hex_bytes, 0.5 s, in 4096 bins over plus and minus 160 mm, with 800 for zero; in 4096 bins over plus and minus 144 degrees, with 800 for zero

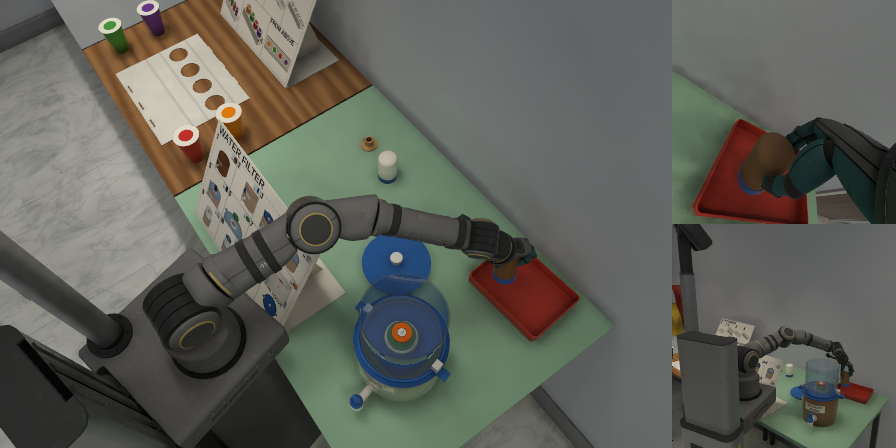R 299 1082 507, -1 100 0, 96 1 27, 37, tips 13 15 104, 17 68 105, 4 62 105. Base. Camera 1199, -6 87 49, 100 7 0

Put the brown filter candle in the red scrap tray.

7F680581E7FE8017FDB7D800800800800800800800800800800800800
